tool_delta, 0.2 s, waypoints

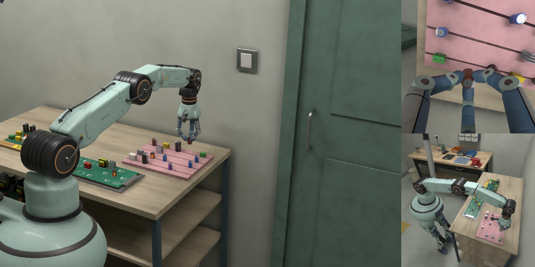R -39 829 1860, 1 100 0, -73 0 68, 13, tips 0 -14 145, 13 8 146, -12 7 145. Base. Camera 918, 0 40 92, 100 -1 0

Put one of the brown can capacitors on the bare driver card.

R536510484500500500502t500523486i471483476m529484477
